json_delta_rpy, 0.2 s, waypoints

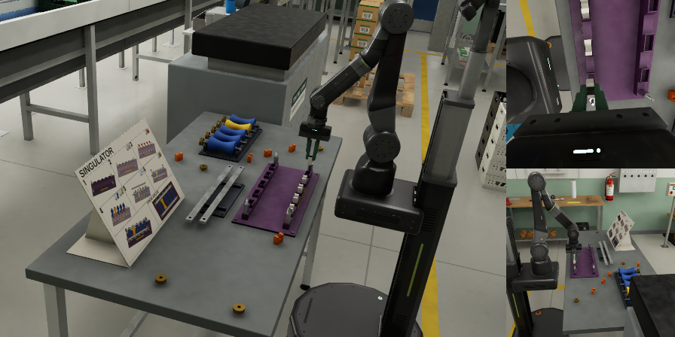R 296 9 110, 0 12 -99, 100 0 0, 13. Base. Camera 82 1790 916, 21 -87 -44, -96 -28 9

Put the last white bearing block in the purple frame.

{"arm": {"position": {"x": -0.4, "y": -0.1, "z": -15.0}, "grip": 0.00}}
